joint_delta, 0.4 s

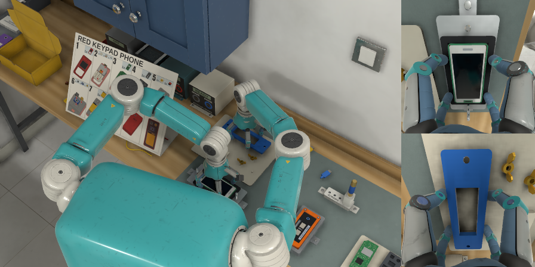R joints 90 19 -81 51 92 -81 -67, 576 -60 23, 0 0 -100, -44 90 0, 82, tips 0 -50 123, 46 0 123, 0 46 123, -47 0 123. L joints 100 18 -89 98 -87 73 -53, 354 -38 34, 0 0 -100, -88 -47 0, 87, tips 0 50 123, 51 0 123, 0 -50 123, -50 0 123. Torso joints 341. Base. Camera -496 -385 1426, 57 26 -78, 37 -93 -4

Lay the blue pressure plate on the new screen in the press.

R513511508514504485507484t500502500i493500499m500493499r508500499 L516512516510519514507501t500500500i500500500m500500500r500500500 B500500500
